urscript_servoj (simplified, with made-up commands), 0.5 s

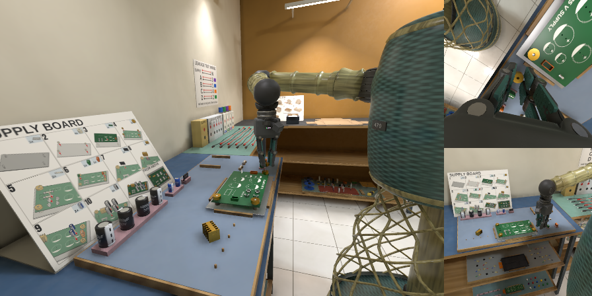R joints 99 41 80 131 -87 -82 -6, 524 -60 75, 0 0 -100, 100 9 0, 18. Torso joints 560. Base. Camera 627 648 300, 7 -97 -24, -100 -6 -5
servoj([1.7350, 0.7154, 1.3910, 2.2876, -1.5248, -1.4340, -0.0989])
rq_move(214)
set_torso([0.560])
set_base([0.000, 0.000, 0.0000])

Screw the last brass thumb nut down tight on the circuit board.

servoj([1.7358, 0.6854, 1.4392, 2.2111, -1.4865, -1.4806, -1.1093])
rq_move(228)
